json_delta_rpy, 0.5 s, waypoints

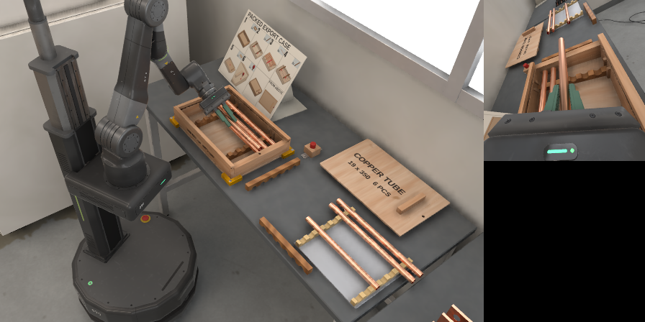R 322 304 106, 82 -20 -54, -42 -84 -34, 18. Base. Camera 947 -870 1225, -31 64 -70, 89 46 3

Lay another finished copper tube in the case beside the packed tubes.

{"arm": {"position": {"x": -32.0, "y": 13.5, "z": 0.5}, "rotation": {"roll": 0.3, "pitch": -0.1, "yaw": 0.0}, "grip": 0.00}, "base": {"forward": 0.0, "left": 0.7, "turn_left": 0.0}}
